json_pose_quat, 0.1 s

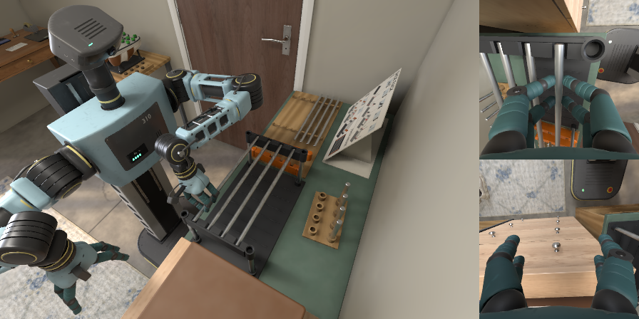R 302 -342 254, 0 0 -100, 0 100 0, 112, tips 19 -66 131, 19 66 131, -19 66 131, -19 -66 131. L 371 -32 200, 26 2 -97, -96 -6 -26, 6, tips 19 11 130, 19 -11 130, -19 -12 131, -19 10 131. Base. Camera 707 -274 835, -41 52 -75, 83 55 -7
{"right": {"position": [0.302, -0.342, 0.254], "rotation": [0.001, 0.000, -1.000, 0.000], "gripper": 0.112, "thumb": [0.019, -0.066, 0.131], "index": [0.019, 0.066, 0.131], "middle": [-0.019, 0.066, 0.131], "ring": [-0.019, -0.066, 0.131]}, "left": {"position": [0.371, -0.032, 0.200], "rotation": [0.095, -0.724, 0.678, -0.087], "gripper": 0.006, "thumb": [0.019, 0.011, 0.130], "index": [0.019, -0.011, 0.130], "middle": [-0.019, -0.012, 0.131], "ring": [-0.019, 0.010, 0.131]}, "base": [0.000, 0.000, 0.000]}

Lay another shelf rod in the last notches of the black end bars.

{"right": {"rotation": [0.000, 0.000, -1.000, 0.001]}, "left": {"position": [0.371, -0.032, 0.193], "rotation": [0.101, -0.723, 0.678, -0.082], "gripper": 0.000, "thumb": [0.019, -0.001, 0.125], "index": [0.019, 0.010, 0.119], "middle": [-0.019, 0.010, 0.119], "ring": [-0.019, -0.012, 0.120]}}
